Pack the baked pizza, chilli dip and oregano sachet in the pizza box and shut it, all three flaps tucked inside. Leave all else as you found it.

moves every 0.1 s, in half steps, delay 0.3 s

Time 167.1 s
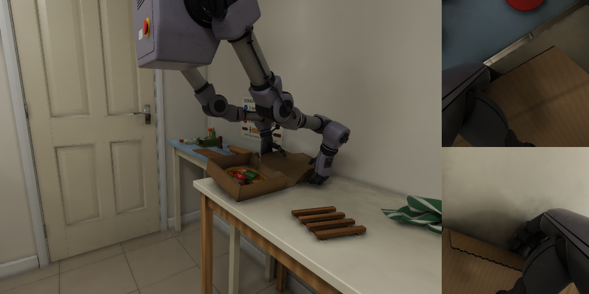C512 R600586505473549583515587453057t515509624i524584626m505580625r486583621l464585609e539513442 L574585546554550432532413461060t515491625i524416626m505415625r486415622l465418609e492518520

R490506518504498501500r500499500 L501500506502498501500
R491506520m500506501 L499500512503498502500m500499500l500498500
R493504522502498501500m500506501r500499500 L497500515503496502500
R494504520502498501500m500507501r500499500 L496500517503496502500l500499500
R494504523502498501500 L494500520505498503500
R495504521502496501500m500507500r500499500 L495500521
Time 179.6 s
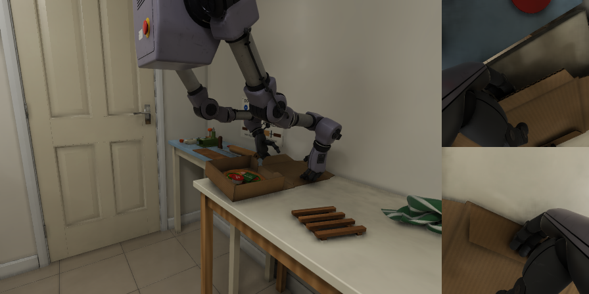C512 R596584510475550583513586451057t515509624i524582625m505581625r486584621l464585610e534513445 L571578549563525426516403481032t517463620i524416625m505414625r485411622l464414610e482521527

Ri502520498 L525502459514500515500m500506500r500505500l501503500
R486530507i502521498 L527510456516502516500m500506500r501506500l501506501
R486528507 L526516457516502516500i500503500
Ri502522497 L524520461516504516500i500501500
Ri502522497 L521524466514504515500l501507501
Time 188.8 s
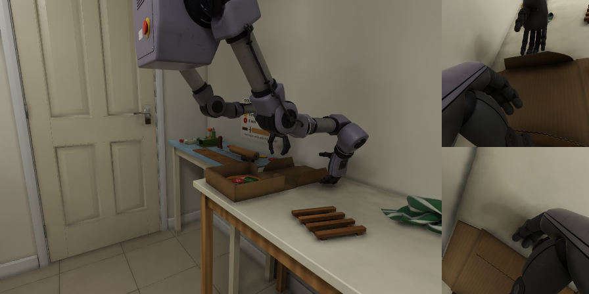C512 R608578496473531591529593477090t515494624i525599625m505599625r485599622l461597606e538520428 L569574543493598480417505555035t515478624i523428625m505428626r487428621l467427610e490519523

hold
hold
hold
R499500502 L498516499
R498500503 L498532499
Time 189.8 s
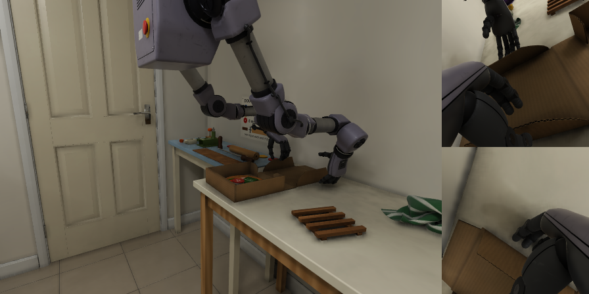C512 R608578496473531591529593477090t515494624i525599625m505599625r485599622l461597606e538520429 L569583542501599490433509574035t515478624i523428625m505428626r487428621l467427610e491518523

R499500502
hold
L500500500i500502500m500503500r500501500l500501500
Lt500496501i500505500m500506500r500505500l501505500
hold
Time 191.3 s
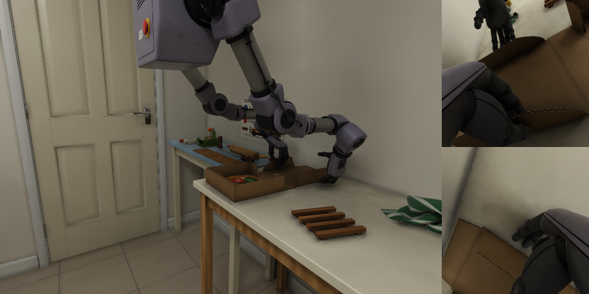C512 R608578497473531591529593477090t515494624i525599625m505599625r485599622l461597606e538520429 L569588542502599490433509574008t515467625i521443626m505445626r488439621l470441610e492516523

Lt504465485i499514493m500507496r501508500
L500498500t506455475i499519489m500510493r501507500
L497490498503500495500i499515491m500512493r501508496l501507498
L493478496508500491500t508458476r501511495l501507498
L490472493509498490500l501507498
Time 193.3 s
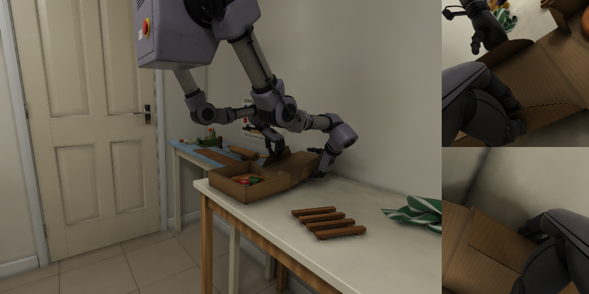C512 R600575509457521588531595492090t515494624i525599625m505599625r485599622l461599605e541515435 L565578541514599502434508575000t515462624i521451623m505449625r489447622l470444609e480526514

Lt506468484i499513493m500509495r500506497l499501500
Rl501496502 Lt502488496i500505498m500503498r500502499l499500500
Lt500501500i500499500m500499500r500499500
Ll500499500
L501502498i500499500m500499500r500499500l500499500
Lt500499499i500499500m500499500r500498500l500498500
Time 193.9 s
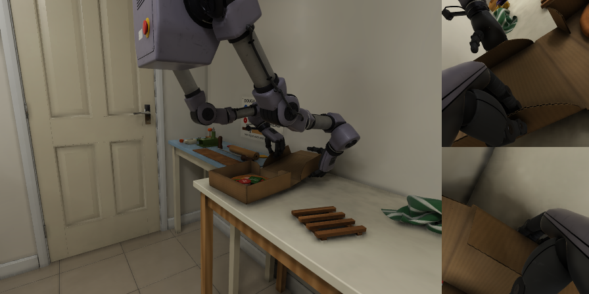C512 R600575509457521588531595493090t515494624i525599625m505599625r485599622l461598605e541515435 L565578541514599502434508575000t515464624i521450624m505449625r489447622l470443609e480526514

Lt500501499i500497500m500497500r500497500l499496500
Lt500505499i501492500m500491500r499492500l499493500
Lt501508500i501487502m500488501r499491500l498491500
Lt501512500i501485502m500487501r499488500l498490500
Lt501512500i501486501m500488500r499490500l498490500
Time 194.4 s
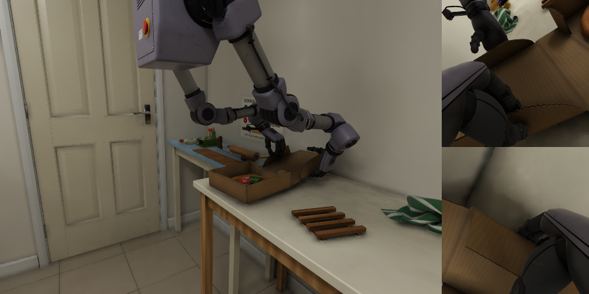C512 R600575510457520588531595493090t515494624i525599625m505599625r485599622l461597606e541515435 L565578540514599501434508575007t515467624i521447623m505445625r488443622l469439609e480526514

Lt500506500m500492500r499492500l499494500
Rl500499500 Lt500501500
hold
L498496499
L495478497
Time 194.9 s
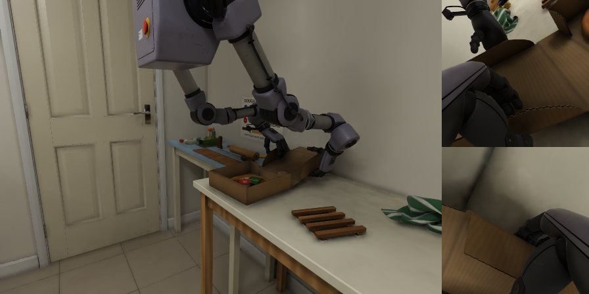C512 R600575510457520588531595493090t515494624i525599625m505599625r485599622l462596606e541515435 L565578540514599501434508575036t515480624i523429625m505428625r487428622l467427609e480526514

L487460494
L481452489
Rl499503499 L473456487499502502500
L460468478496504502500
Rl499505498 L445480470493506503500
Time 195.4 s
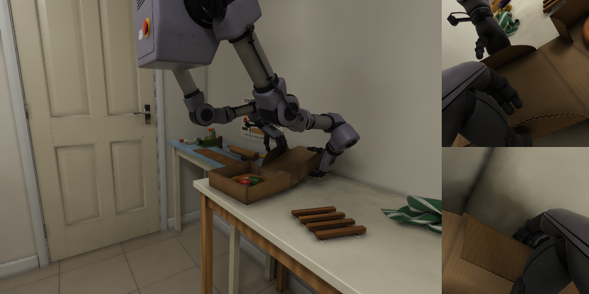C512 R600575510457520588531595493090t515494624i525599625m505599625r485599622l462593608e541515435 L564573540514599501434508575035t516479624i523428625m505428625r487428622l467427609e479527513

Rl499504498 L428492461491508503500
L417500456489510505500
Rl500501500 L410506451489512505500
Rl500499500 L411508449488512507500
L408508450487512505500
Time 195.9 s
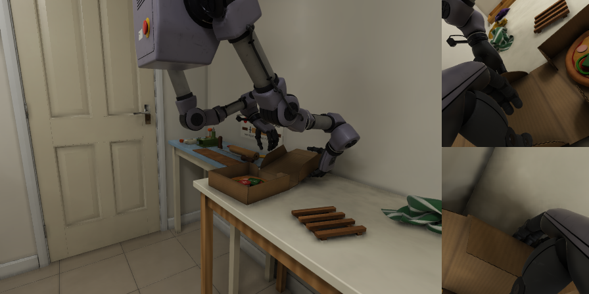C512 R600575510457520588531595493090t515494624i525599625m505599625r484600622l461598605e541515435 L547566531512599495438511578035t516479624i523428625m505428625r487428622l467427609e465532508

L410508451487512505500
Rr500499499 L408508450488512507500
Rl499503499 L408508450488512507500
Rl500499501 L407508449487512505500
Rr500499500l500499501 L415508455488510504500
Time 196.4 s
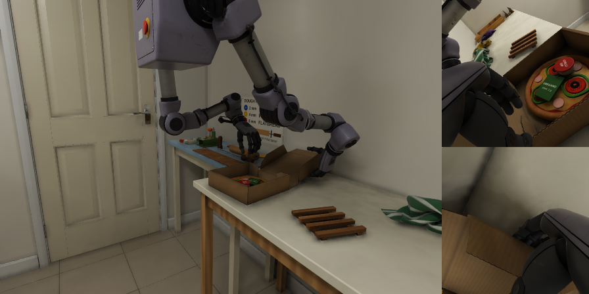C512 R600575510457520588530595493090t515494624i525599625m505599625r484600622l461598605e541515435 L524568518507599485446516582035t516479624i523428625m505428625r487428622l467427609e445535502

L445504470
Rr500498501 L482502488
L501500498
hold
hold
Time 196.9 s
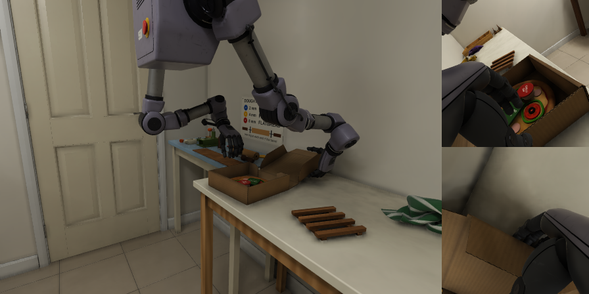C512 R600575510457520588531595493090t515494624i525599625m505599625r484600621l461598605e541515435 L507569508503598478451520585035t516479624i523428625m505428625r487428622l467427609e429534499

hold
L502500501
L501500503
hold
hold
hold
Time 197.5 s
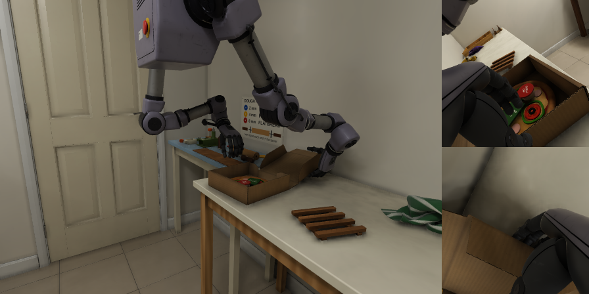C512 R600575510457520588531595493090t515494624i525599625m505599625r484600622l461598606e541515435 L507569508503597478451521584035t516479624i523428625m505428625r487428622l467427609e429534499

L515520486508490498500
L527542475515478496500
L526554469515478496500
L518554481512484496500
L509556494
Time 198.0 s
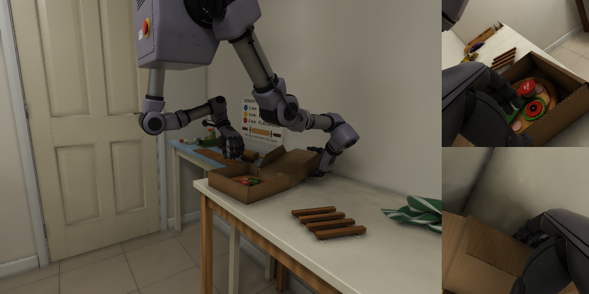C512 R600575510457520588531595493090t515494624i525599625m505599625r485599622l461598606e541515435 L510573506505598483445517582035t516478624i523428625m505428625r487428622l467427609e431534491

L505554496
L501548498
L501534498
L500526500
L500518500t499499501m500502500r500502500l500502500
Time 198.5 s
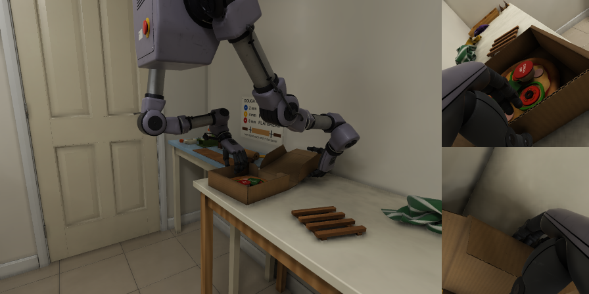C512 R600575510457520588531595493090t515494624i525599625m505599625r485599622l461598606e541515435 L512587504508599488440514578035t516478624i523428625m505428625r487428622l467427609e433533483

L499510502t499496501i500503501m500505500r500505500l501505500
hold
Rr500498501 Lt500494500i500504501r500505500l501505500
L496504502t500499499i499506499m500505500l501504500
L495504504t501493499i500504499m500501500r500504500l501504500
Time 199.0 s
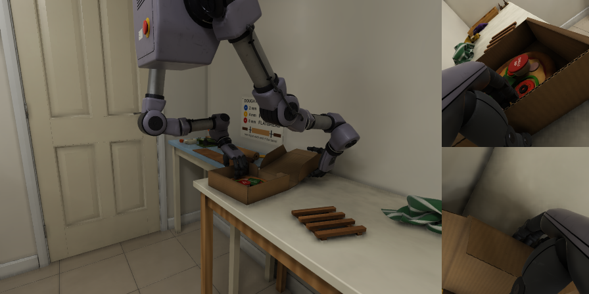C512 R600575510457520588530595493090t515494624i525599625m505599625r485599622l461598606e541515435 L513591504509599488440515578032t515477625i523429625m505430625r487431622l467430609e433533484

Lt502483495i499510497m500503498
Rr500498500 Lt503471490i499513496m500506497
L496504502t504465485i499517494m500509497
Lt504470487i499513496
L500498500t502484493i499508497m500505499r500503500l501503500
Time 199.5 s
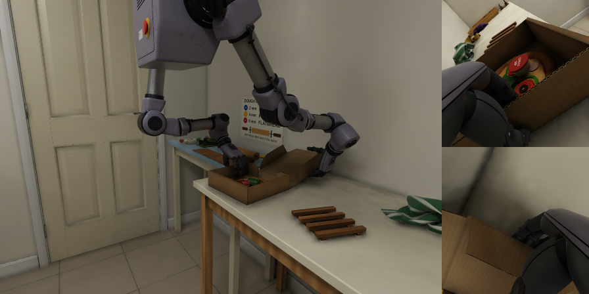C512 R600575510457520588531595493090t515494624i525599625m505599625r485599622l461598606e541515435 L512591505508599488440514578018t515469623i522437624m505435624r488437622l468436609e433533485

Rr500499500 L502492501t500494498i500506499m500501501
L500486500t500498500i500504500m500500501
Rl500499501 L498482499t500499500i500502500m500500499r500499500l500499500
L491480496494502501500t500499499i500500499r500497500l499497500
R500500500 L482480495490504500500t500499499i500499499m500499500r500496500l499496500
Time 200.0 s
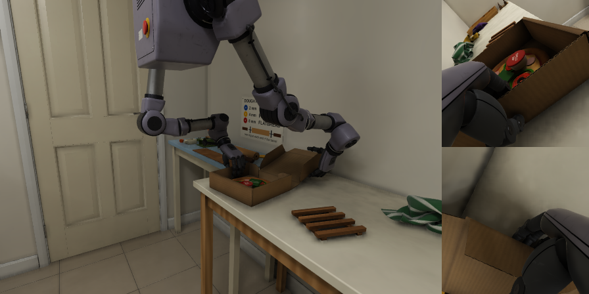C512 R600575509457521588531595493090t515494624i525599625m505599625r485599622l461598605e541515435 L512590505508599488440514578000t517455620i522441624m505440623r488439622l469439609e432533485

Rr500500499l500499501 L473480494484506502500t500500498i500499499m500498500
Rl500500501 L468480490484506502500t500501499i500499499m500498500r500498500l499498500
L470482491484506502500t500503500i500498500m500496500r500496500l499497500
Rl500501500 L480488494490504500500i500498500m500497500l499497500
Rr500499501l500501500 Li500498500
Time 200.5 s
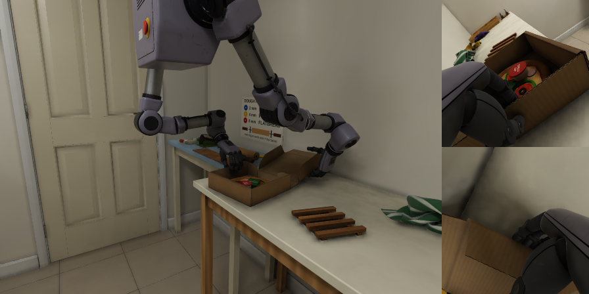C512 R600575510457520588530595493090t515494624i525599625m505599625r484600621l461597606e541515435 L507585503507598480442521579002t516456619i522439623m505439622r488435622l468435609e427533488

Lm500501500
Rr500498501 Lm500501500
L500500500t500505502m500500501r500499500l500499500
L498500496t499514504i501493502m500493502r500495500l499495500
L496500492500498500500t499518504i501490502m500490502r499493500l499493500
L496500488500496500500t499516503i501492502m500491502
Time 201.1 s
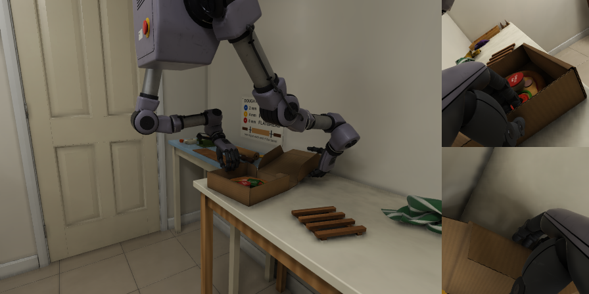C512 R600575510457520588530595493090t515494624i525599625m505600625r484600622l461597606e541515435 L504583502506597475443524579007t516459619i522436623m505437622r487432622l467432609e424532491

L496500488500494500500
L496500488t500505501
Rr500497500 L495500489500496500500t500503500m500499500
L497500493t500502500
hold
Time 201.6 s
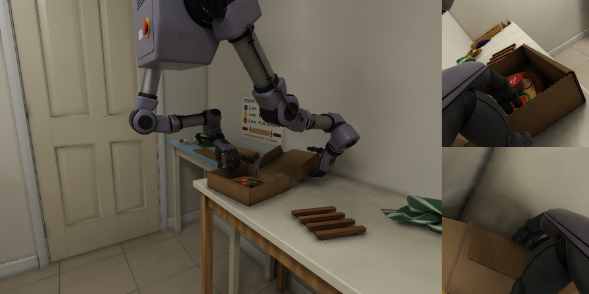C512 R600575510457520588531595493090t515494624i525599625m505600625r484600622l461597606e541515435 L503583500507597475441524577036t515478624i523426625m505427625r487425622l466425609e423532488

hold
Lt500499500i500502500m500501500r500502500l500501500
Lt500495500i499505500m500505500r500505500l501504500
Rr500499501 Li499505500
Li499506500m500505500r500505500l501505500
Lt500497500i499506500m500505500r500505500l501505500
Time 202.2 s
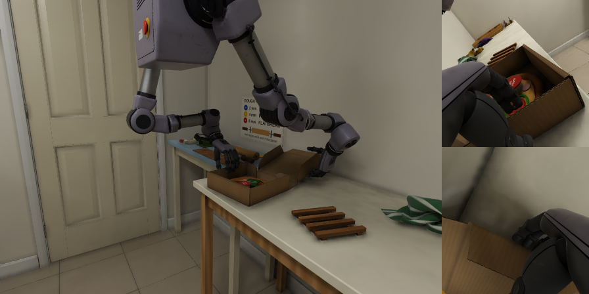C512 R600575510457520588531595493090t515494624i525599625m505600625r485599621l461597606e541515435 L503583498507597476440524576038t515480624i523427626m505426625r487426622l466425609e422531486

Lt500497500i499506500r500505500l501505500
Lt500497500i499506500m500505500r500505500l501505500
Rr500498500 Lt500496500i499506500m500505500r500505500l501505500
Lt500496500i499506499r500505500l501505500
Lt500496500i499506499m500505500r500505500l501505500
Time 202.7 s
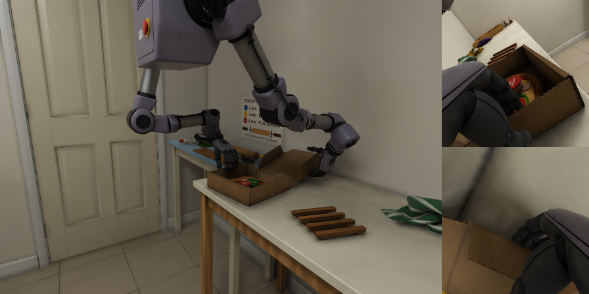C512 R600575510457520588531595493090t515494624i525599625m505600625r484600622l461597606e541515435 L503584498507597476440524576024t515474624i522436626m505434625r488434622l468433609e422531486

Rr500498500 Lt500496500i499506500m500505500r500505500l501505500
Lt500496500m500505500r500505500l501505500
Lt500496500i500505500m500505500r500505500l501506500
Lt500496500i500500499m500505500r500505500l501506500
Lt500496500m500505500r500505500l501505500
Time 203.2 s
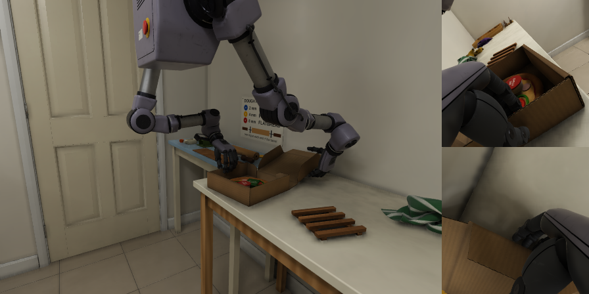C512 R600575510457520588531595493090t515494624i525599625m505600625r485600622l461597606e541515435 L503583498507597476440524576010t515469624i521445626m505442625r488441622l469441609e422531486

Lt500495500m500504500r500504500
Lt500495500m500501500
Lt500499500m500501500
Lt501484494i499507497m500505497r500503500l500502499
Lt504469485i499516493m500510495r500505498l500503499
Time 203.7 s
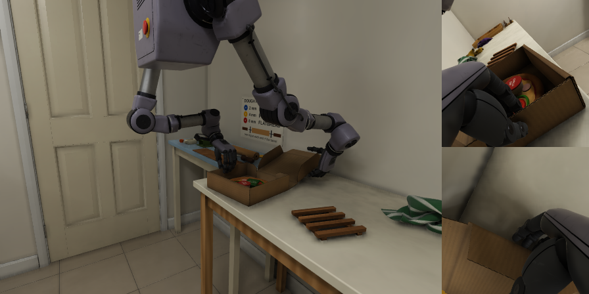C512 R600575510457520588531595493090t515494624i525599625m505600625r485599622l461597606e541515435 L503583498507597476440524576002t515463624i521445625m505447626r489448622l471447610e422531486

R499500502 Lt506459476i498521490m500513493r501507496l500504499
R492502512506500502500 Lt506461476r501508496l500503499
R485506522512498503500 Lt506461476l500503499
R480504523518496502500 Lr501506497l500503499
R478498519519496501500r500499501 L507498504i498520490r500506497l500502499
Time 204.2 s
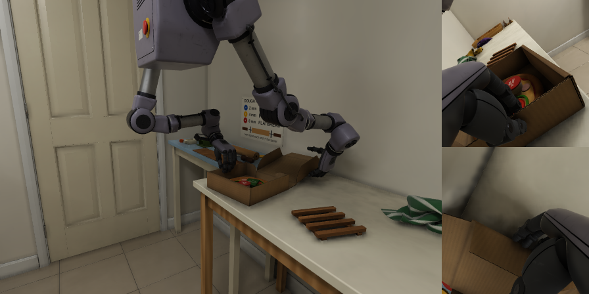C512 R600575510457520588531595493090t515494624i525599625m505600625r485599622l461597606e541515436 L502584498507597476440524577000t515460624i521448624m505449625r489449622l471448609e422531486

R477486509521496497500 L508498506501500498500i498521489l499501500
R476474500524494492500 L512498508501502498500
R477460487525492488500r500495501 L513498509499502497500
R482452480527494485500 L515498513499504497500
R489448473527494482500 L517498514501504498500m500513493l499502499
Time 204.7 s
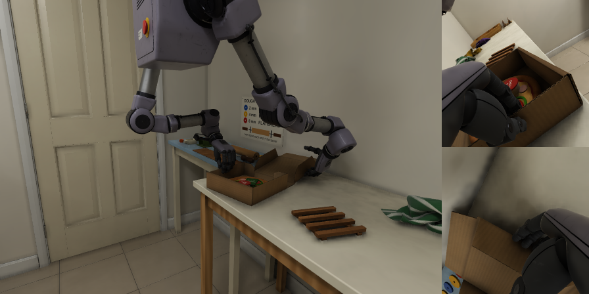C512 R596573512454509589533594508090t515494624i525599625m505599625r484603621l461597606e538518433 L502584498506597476441523577000t516459623i521447625m505449625r489450621l471450609e422531486

R491448470528492480500r500501500 L518498512501504498500
R491450470527492482500 L520498513501504498500t504463478l500501500
R488452468527490482500 L520498516502504497500
R486458467527490482500 L522498517502504497500t504462477m500512493
R486460464527488482500 L524496518502504497500
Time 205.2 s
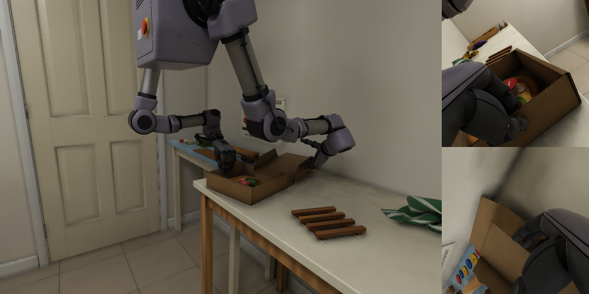C512 R591561506449497586546584530090t515494624i525599625m505599625r485598622l461597606e529526422 L502584499504597474444524580000t517459623i521447625m505449625r489451621l471451608e424532488

R484464463527486482500 L525496520502504497500
R483466462527486482500 L527496521502504497500
R484470463526486484500 L528498519501504496500
R486472464525486485500 L530498520502504497500
R495480479516490491500 L528498519502502497500
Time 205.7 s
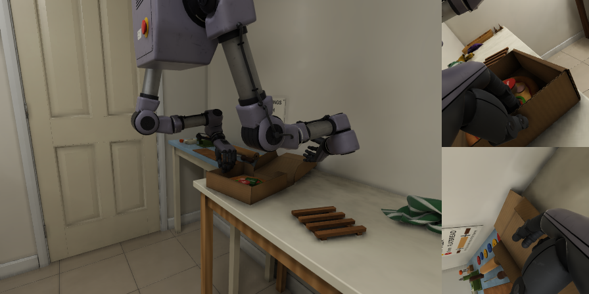C512 R585551496440487579554567552090t515494624i525599625m505599625r485599622l461597606e526530410 L502584500503597474448524582000t520457623i521446625m505449625r489451621l472451609e427533491

R503490495 L528496516
hold
R508496506501500498500
hold
hold
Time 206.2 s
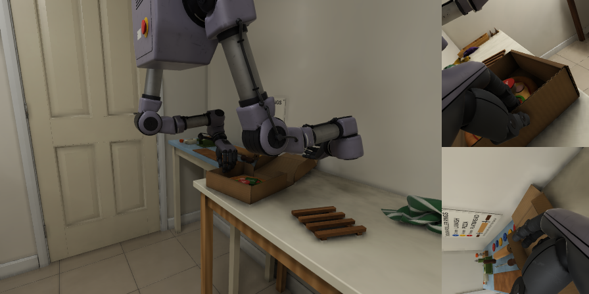C512 R581547489433483572554554564090t515494624i525599625m505599625r485599622l461597606e526530404 L503584501502596473452524584000t523456622i521445625m505449625r489452621l472451609e428533493

hold
hold
R509496504
R513494506
R516492508
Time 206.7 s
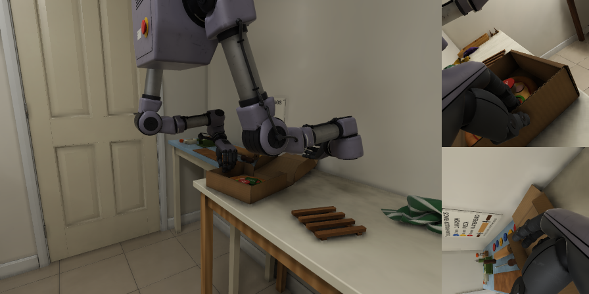C512 R581547489432483572555554564090t515494624i525599625m505599625r485599622l461597606e526530404 L503584501502596473452524584000t523456622i521445625m505449625r489452621l472451609e428533493

hold
hold
hold
hold
hold
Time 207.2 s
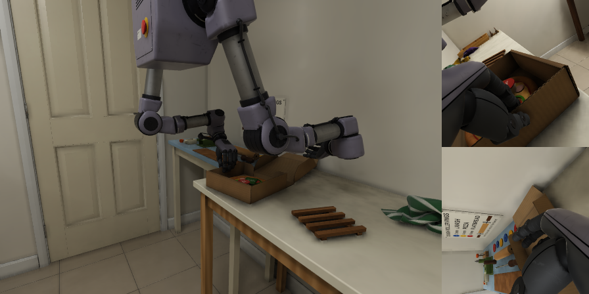C512 R582546490432483572554554564090t515494624i525599625m505599625r485599622l461597606e527530405 L503584501502596473452524584000t523456622i521445625m505449625r489452621l472451609e428533493

hold
hold
hold
hold
hold
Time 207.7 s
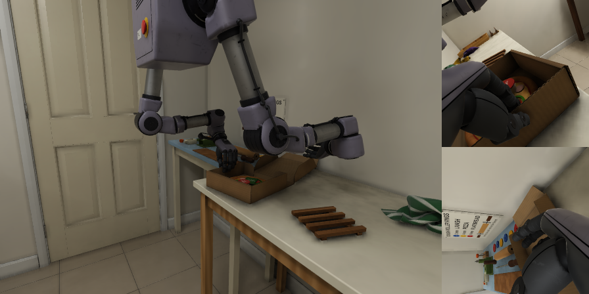C512 R582546490432483572555554564090t515494624i525599625m505599625r485599622l461597606e527530405 L503584502502596474452524584000t523456622i521445625m505449625r489452621l472451609e428533493

hold
R495506497506488480500t500504500i500497500m500497500r500499500l500498501 L500498500
R488514492512476460500t500507500i499494500m500494500r500495499l501495502 L493498496
R483518489515470450500t500510500i499491500m500491500r501492499l502492503 L488498492
R481518489515470450500t500511500i499490500m500489500r501490500l502491503 L488498492
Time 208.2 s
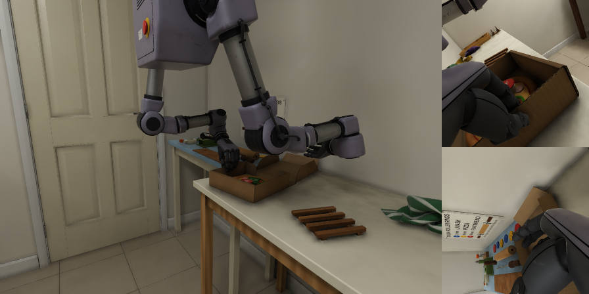C512 R582546490432483571555553565090t515494624i525599625m505599625r485599622l461597606e528530405 L505584503503597474451524584000t522456622i521445625m505449625r489452621l472451609e429533493

R481516489515468450500t500511500i499489500m500489500r501490500l502492502 L487498491
R480516491515468450500t500512500i499489500m500489500r501489500l502491500 L487498491t500466478l500501500
R478516490515470450500t500512500i499489500m500489500r501489500l502491500 L492498494
R476518489516470451500t500504500i500498500m500499500r501493500l501495499
R477516487516470451500t501517498i499491499m500495499r501494500l501495500
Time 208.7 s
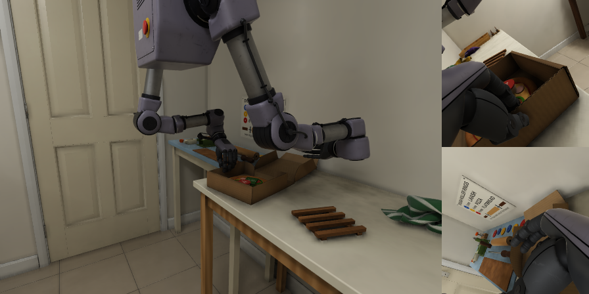C512 R577551487414510550551520584061t515509624i524585626m505585625r486586622l464585610e534527408 L502584500504597474451524584000t522456622i521445625m505449625r489452621l472451609e425532491

R476516489515470450500t500499500i500498500m500498500r500499500l500498500
R476516489515470450500t500501500i500497500m500495500r500497500l501498500
R473516489514470451500t500506499i500495499
R475516488514470451500t500499500i500499500 L500500500
R475516488514470451500i500501500
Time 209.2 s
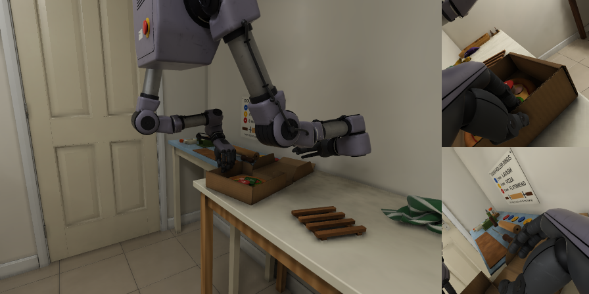C512 R571557483415544530528489595038t515522624i523574625m505577625r487576622l466576609e533527412 L501584500504597474451524584000t522456622i521445625m505449625r489452621l472452609e425532490

R475512488516470451500
R473510487516470451500
R471508485514470451500
R472508488514470451500
R470514487514470451500
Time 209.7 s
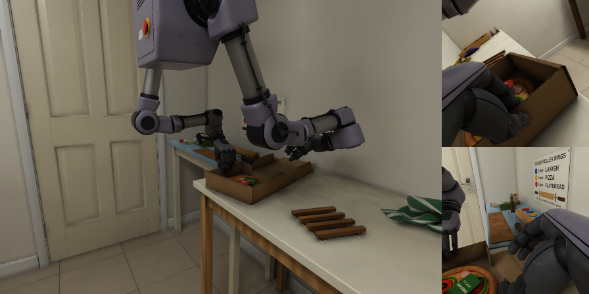C512 R565562479436575518493471595040t515520624i523574625m505575625r487575622l466575609e526529414 L501584500504597474451524584000t522456622i521445625m505449625r489452621l472452609e425532490

R471522485514470451500
R470530484515468450500 Lt501466478r500503499l500501500
R474532485514470454500
R482522490509482472500
R495508497502492489500
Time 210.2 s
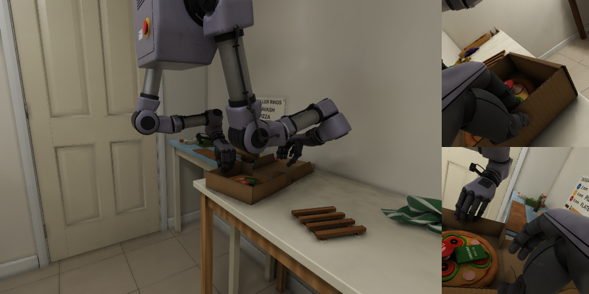C512 R559566476466593516459470586040t515519624i523575625m505575625r487575622l466575609e515532416 L501584500504597474451524584000t522456622i521445625m505449625r489452621l472452609e425532490

hold
R502498501500500500500
hold
R500500500
hold
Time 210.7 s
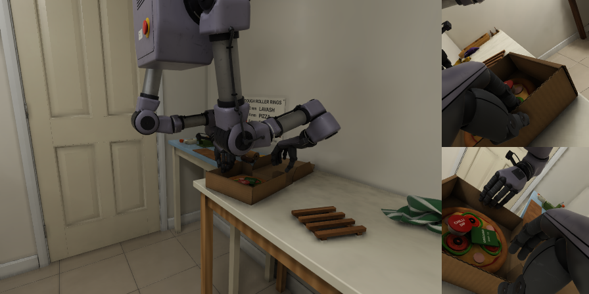C512 R556570474485597519441476577040t515519624i523575625m505575625r487575622l466575609e507533418 L501584500504597474451524584000t523456622i521445625m505449625r489452621l472453609e425532490

hold
R497500501
R496502499
R494504498
R497502498
R498500499
hold
